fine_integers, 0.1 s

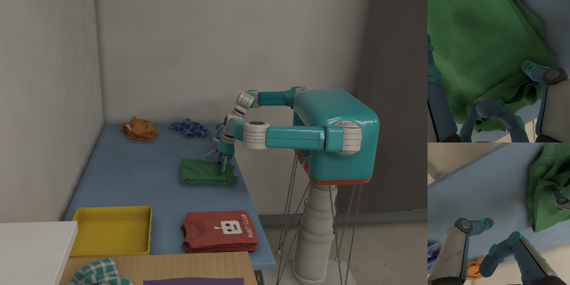R 449 -199 101, 42 4 -91, 81 42 40, 38, tips 0 -20 123, -17 0 79, 0 31 123, -98 0 106. L 470 -31 35, 21 2 -98, 8 -100 0, 86, tips 0 49 123, 99 0 106, 0 -50 123, 17 0 79. Base. Camera 574 1497 786, -4 -92 -38, -100 3 4
44922,-19944,10150,14812,23409,3800,3762,0,-1961,12323,-1728,0,7894,0,3141,12322,-9802,0,10645,47029,-3117,3475,-31088,-1311,-3296,8555,0,4927,12296,9854,0,10595,0,-4969,12327,1708,0,7891,0,0,0

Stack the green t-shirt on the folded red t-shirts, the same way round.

44922,-19931,10163,14808,23408,3799,3729,0,-1933,12270,-1735,0,7954,0,3112,12327,-9775,0,10636,44683,-3205,3305,-31087,-1318,-3256,8563,0,4948,12295,9790,0,10573,0,-4972,12310,1715,0,7954,-1,0,-4
